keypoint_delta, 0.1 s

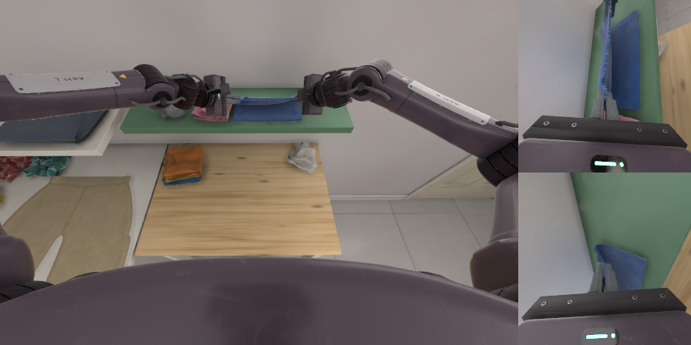R 139 427 565, -25 65 71, 0 74 -68, 3. L -78 420 552, 55 57 61, 0 73 -68, 3. Base. Head 0 58. Camera 837, 0 85 53, 100 0 0

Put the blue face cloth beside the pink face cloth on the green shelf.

R500508494500505495500498501 L501509489498499502498506496 B500500500
